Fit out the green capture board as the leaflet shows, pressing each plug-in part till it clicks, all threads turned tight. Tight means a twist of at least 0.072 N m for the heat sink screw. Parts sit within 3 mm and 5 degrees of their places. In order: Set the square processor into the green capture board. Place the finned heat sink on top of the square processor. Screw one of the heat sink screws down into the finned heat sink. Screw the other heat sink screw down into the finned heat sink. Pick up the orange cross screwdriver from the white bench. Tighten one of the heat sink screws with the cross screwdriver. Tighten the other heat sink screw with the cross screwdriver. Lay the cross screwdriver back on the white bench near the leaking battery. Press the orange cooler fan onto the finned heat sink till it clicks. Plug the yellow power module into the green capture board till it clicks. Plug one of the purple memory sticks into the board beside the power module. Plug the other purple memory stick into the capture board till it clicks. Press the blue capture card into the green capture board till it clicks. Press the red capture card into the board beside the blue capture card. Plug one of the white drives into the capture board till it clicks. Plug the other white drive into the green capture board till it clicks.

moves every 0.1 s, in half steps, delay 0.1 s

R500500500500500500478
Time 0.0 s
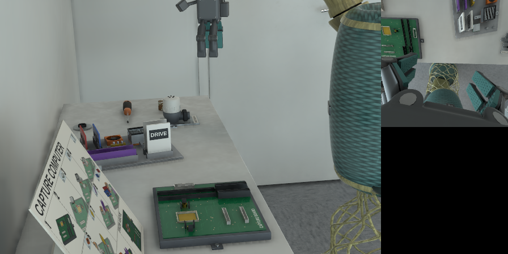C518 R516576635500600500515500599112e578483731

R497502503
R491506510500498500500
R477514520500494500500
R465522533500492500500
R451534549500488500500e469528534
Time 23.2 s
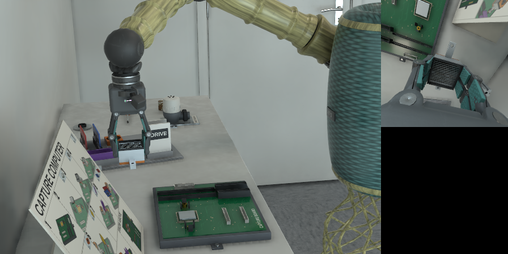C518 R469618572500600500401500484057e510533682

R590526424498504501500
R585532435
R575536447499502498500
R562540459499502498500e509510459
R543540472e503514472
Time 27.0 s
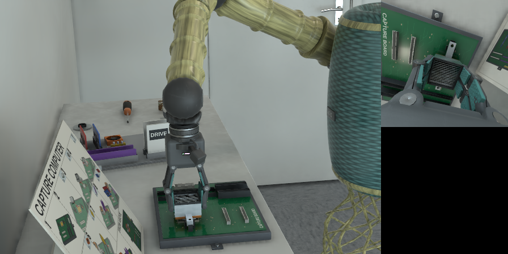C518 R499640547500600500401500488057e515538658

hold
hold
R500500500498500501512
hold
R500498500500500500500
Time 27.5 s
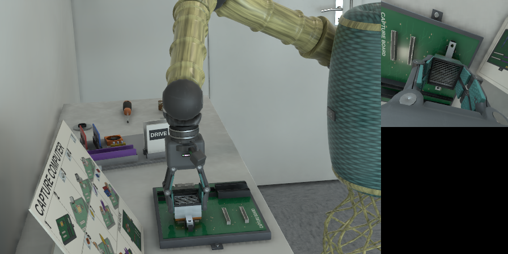C518 R499640547500600500401500488059e515538658

hold
hold
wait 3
R500486500
R501470502
R499450509e503480520
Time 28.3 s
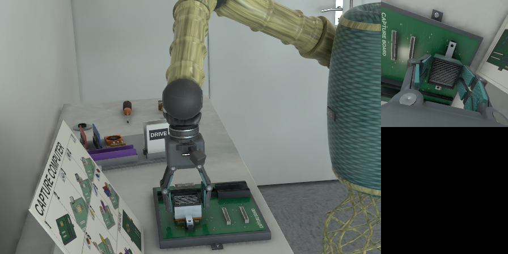C518 R499639547500600500401500488070e515537658

R497436522500502500500e501474534
R490434552500504500500
R484438584500504500500
R482448608499506498500e496456605
R479458617499506498475e496464616
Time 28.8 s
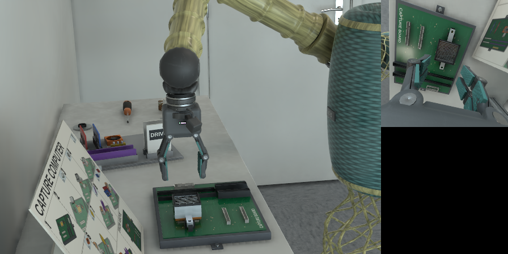C518 R497623558500600499400500490069e516528671

R478470620501506497500e499470614
R479476624502506499500e503476613
R480482625502508499500e508480616
R478486626502508499500e512486614
R475490625502508499500e514490614
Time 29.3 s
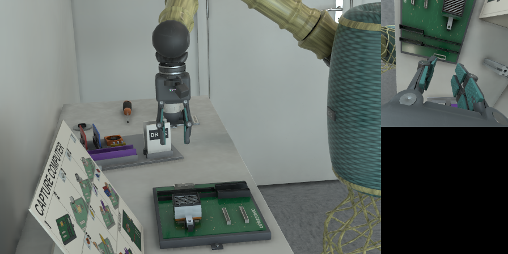C518 R492615591500600499400500497044e517519703

R477492624502508499500e518494612
R478496626502508499500e521498611
R478498626502508499500e525504610
R477500624502508499500e526508607
R476504627502508499500e530512606
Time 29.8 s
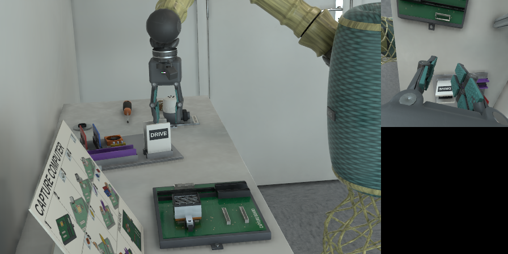C518 R487613622500600499400500503044e523518734

R478506626502508499500e534516605
R478510626502508499500e537522601
R477512624502508499500e538526597
R477516624502508499500e539530594
R477520624502508499500e541532589
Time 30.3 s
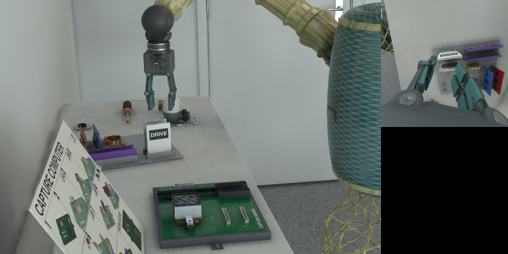C518 R481615660500600499401500512044e533524763

R479526624502506499500e543536587
R479530617502506499500e540540579
R480536608502506499500e534540569
R483542593e528538556
R488544574503504501500e521534542
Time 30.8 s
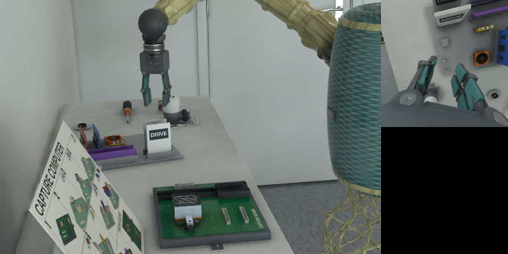C518 R476621689500600498402501517044e544534786

R492546549e511528526
R495542529502502499500e501522515
R498532513
R499522504
R500512500
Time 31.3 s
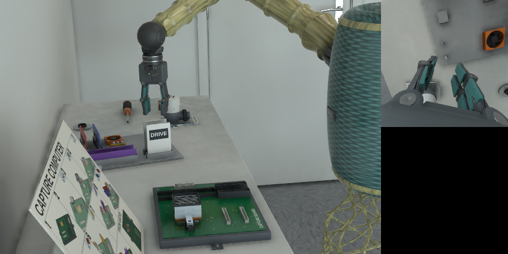C518 R473633704501600499402501520045e547542793

hold
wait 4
R501498497
hold
hold
R499500498
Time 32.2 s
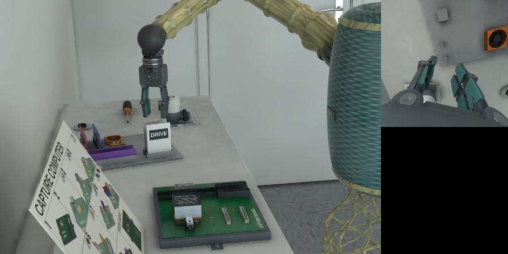C518 R473635704501600499402501520044e547542793

hold
hold
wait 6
R502510499500500500475
R504522499
R503532497
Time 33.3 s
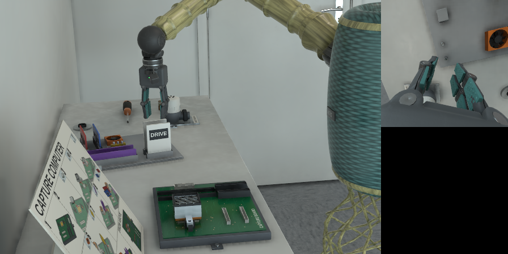C518 R473636704501600499402501520033e546542792

R501534497
R499532498
R500526500
R500518500e497512503
R500510500
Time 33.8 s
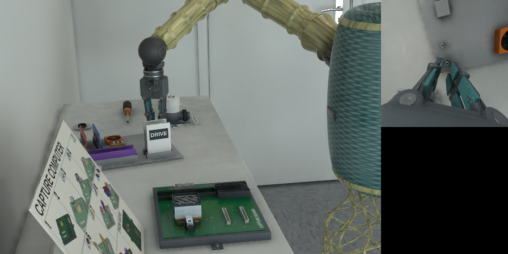C518 R473644704501600499402501520019e544544791

R500504500
hold
R501500497500500500480
hold
hold
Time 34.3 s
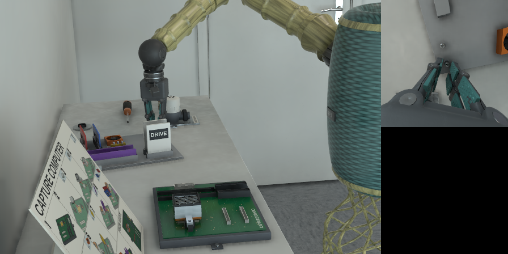C518 R473646704501600499402501520019e543545792

hold
hold
hold
R500488500
R503474497
R512458485501502502500
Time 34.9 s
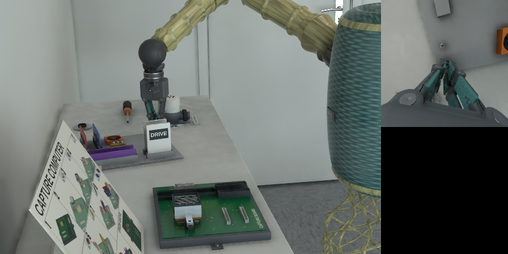C518 R473646704501600499402501520007e544545792

R525450468
R542450445500504500500e501470485
R556454423499504498500e493466473
R564462408499506498500e486458458
R565470399499506498500e479454444
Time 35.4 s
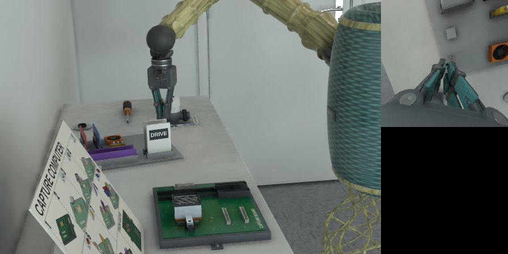C518 R482633693500600499403500522007e545537788

R563476394500506500500e471454434
R560480391499506498500e468456424
R553484389497508499500e464460415
R549488384497508499500e464460407
R542490382497508499500e462462397
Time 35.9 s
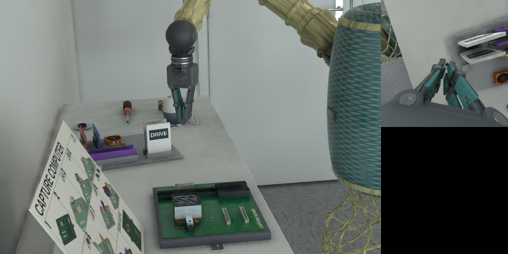C518 R498626664500600500404500529007e537524769

R537494379497508499500e465468392
R529496376498508501500e465474385
R523496376498508501500e468478382
R516498374497508499500e470484381
R509502374497506499500e472494381
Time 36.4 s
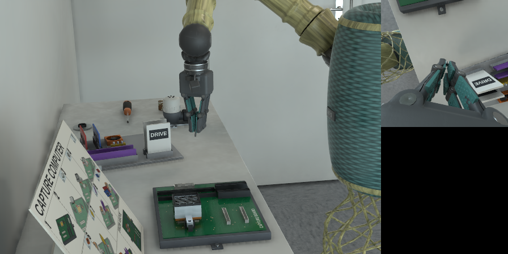C518 R507625632500600500407500536007e527515738

R503504374498506501500e475500379
R497506374498508501500e480506380
R490508374498508501500e480514382
R485510376498506501500e484522385
R480514380498506501500e486528391
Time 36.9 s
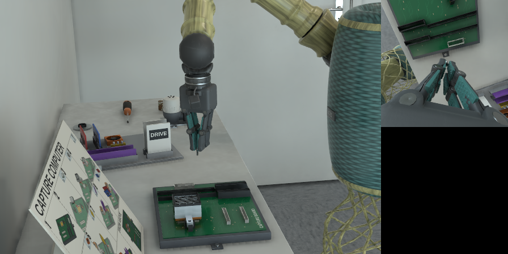C518 R507625602501600500409501541007e520515705

R477518390498506501500e487532401
R478520406e490532415
R479522421498504501500e492530429
R481524439e493530443
R485526457e495524460
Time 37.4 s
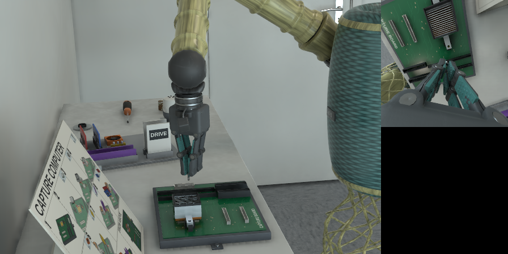C518 R502630573501600500411501546007e517524679

R490524478e495518479
R495518491e497510491
R497510499e497504499
hold
hold
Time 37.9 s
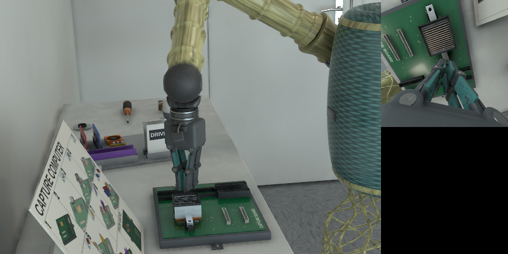C518 R499636565501600500412501547007e515528672

hold
hold
hold
hold
R501500502
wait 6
R501504497
R501508497
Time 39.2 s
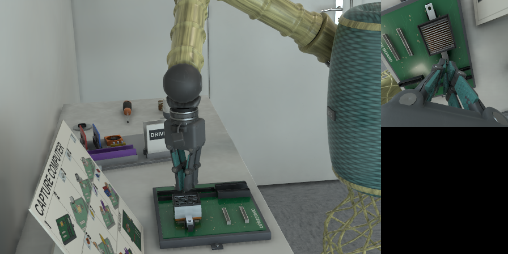C518 R499636565501600500412501547007e515528673

R500508500
R500506500498500501500
R502506499
R502506499
R500506500
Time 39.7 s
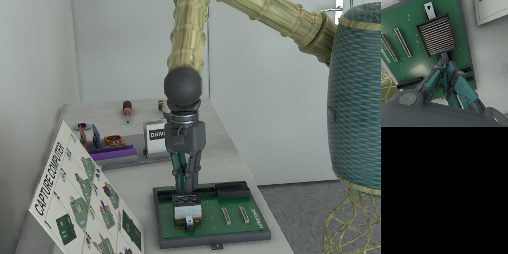C518 R499638565501600499412501547007e515528672

R500504500
hold
hold
R500502500
R500504500
R500508500
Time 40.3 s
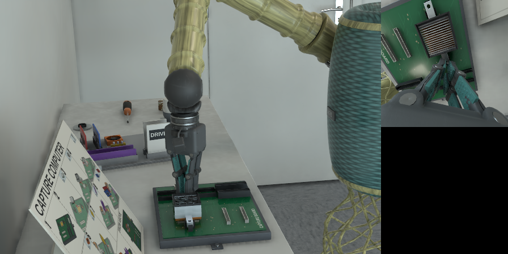C518 R499639565501600499412501547007e515529672

R500510500
R500510500
R500508500
R502506499
hold
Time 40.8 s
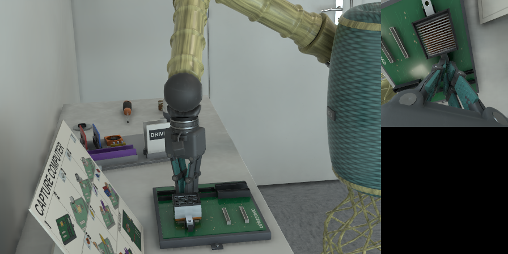C518 R499641565501600499412501547007e515530672

hold
R505502496502536499500e511490488
R508502493502572499500
R509502490500584500500e535464467
R509502489500584500500e537466466
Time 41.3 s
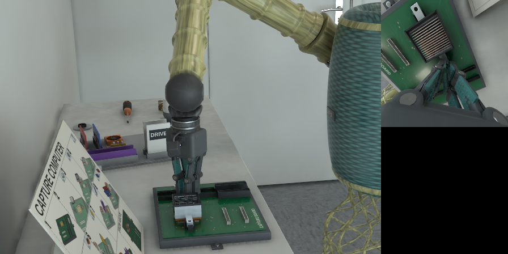C518 R500641564501600499427501568007e517526669

R507500489499584498500e538466464
R504500488499580498500e536470464
R504500492500550500500e521484476
hold
hold
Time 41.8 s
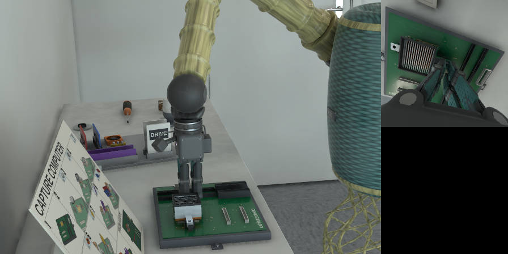C518 R501641562501600499485501599007e526519660

hold
R501500497500500500510
R501500497500500500507
hold
hold
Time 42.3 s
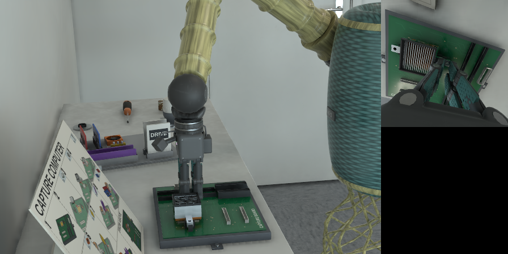C518 R501641562500600500489500599018e527518659

R499498504500472500500
R498496511500424500500
R494498515500394500500e448544552
R490500514500388500500e444554553
R488500508500388500500e452554544
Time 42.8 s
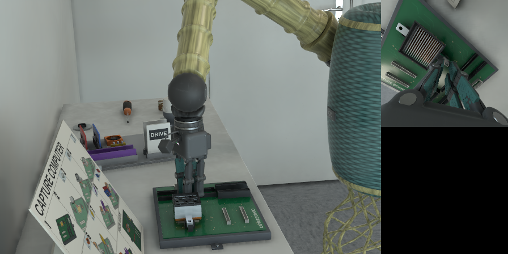C518 R501641563500600500453500588014e520523666

R489500506500390500500e459552535
R487502505500392500500e464550529
R485502501500396500500e468550524
R486500496500398500500e470550519
R488500496501396502500e475546513
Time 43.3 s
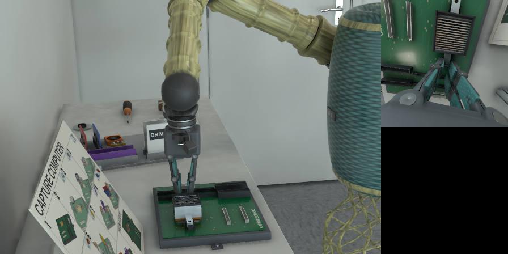C518 R497641565501600499400501495014e509538676

R487500494501396502500e478544510
R490502491500398500500e481544507
R494500487500398500500e484540503
R495500487500398500500e485538501
R498502488500398500500e487538498
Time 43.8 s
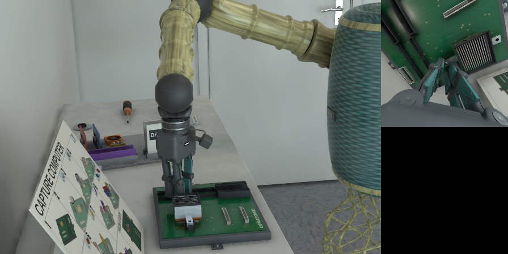C518 R494641564501600499441500420014e503550678

R498504488500404500500e490534497
R501506491499440503500e494522496
R501506497501480502485
R502504499500496500500
hold
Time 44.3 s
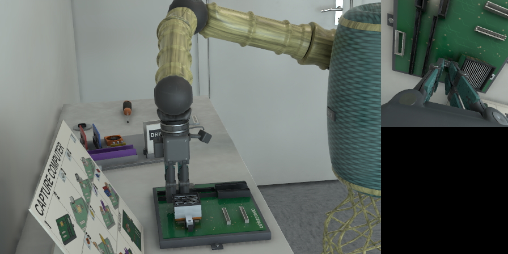C518 R493641561500600499512499401013e501557678

hold
R501504497500510500500
R501504504500546500500
R501504508500582500500e508474504
R504504511500600500500e510470503
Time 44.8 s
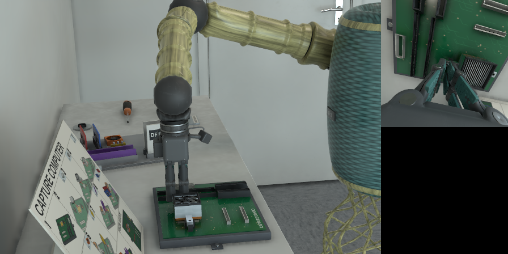C518 R493642562501600499498499400007e502555678

R506504511500604500500e513464500
R510504509500606500500e516460497
R511504507500606500500e518456492
R512504504500606500500e521456488
R513502502501606497500e524456483
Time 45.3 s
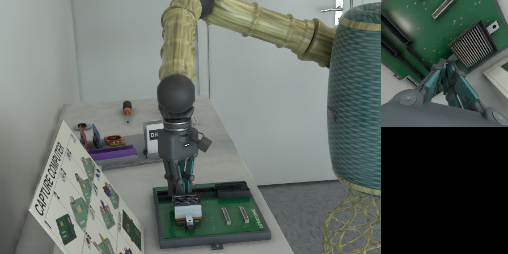C518 R495642565500600499423499436007e505545678

R515502499501604497500e527454480
R516502497500606500500e529452475
R515502495500610500500e534452469
R514502491500612500500e538450464
R513502489502612499500e544450455
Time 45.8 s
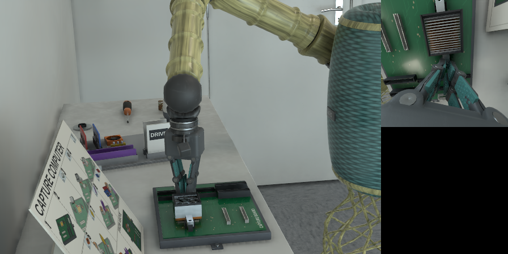C518 R499642565500600499407501538007e512533673

R512502485502614499500e548448450
R509502484502616499500e551452446
R506502485502594499500e545462453
R503502490500550500500e527480474
R501502496e509494489
